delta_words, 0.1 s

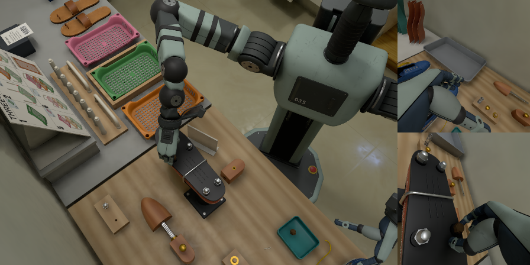R -79 909 411, 0 100 1, -19 1 -98, 16, tips 12 20 104, 13 59 105, 6 37 62, -8 34 55. L 312 738 123, -78 61 10, -14 -33 93, 81, tips 13 10 103, 18 -89 104, 3 -89 105, -11 -90 102. Base. Camera 1093, 0 88 48, 100 0 0

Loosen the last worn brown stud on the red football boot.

R up 1 near 2 cw 25 close 6t500504500i499496500m500500500r500500499 L right 1
